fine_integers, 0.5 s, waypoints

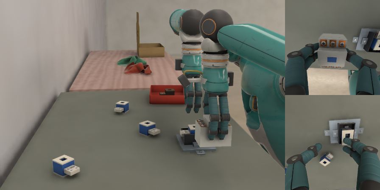R 390 187 953, 1 3 -100, -5 100 3, 51, tips 0 -34 145, 12 33 147, -12 33 147. L 369 396 955, 0 2 -100, 5 -100 -2, 47, tips 0 32 145, 12 -32 146, -12 -32 146. Base. Camera 543 1149 1237, -1 -97 -26, -100 2 -1
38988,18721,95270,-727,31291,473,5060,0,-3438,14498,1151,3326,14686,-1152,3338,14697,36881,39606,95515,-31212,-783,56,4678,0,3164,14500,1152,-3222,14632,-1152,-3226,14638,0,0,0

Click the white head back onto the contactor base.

41058,7179,95282,-724,31414,294,5164,0,-3506,14501,1152,3367,14679,-1152,3382,14691,37806,28072,95676,-31334,-832,4,3214,0,55,13391,1151,-584,13835,-1152,-615,13927,9,38,3
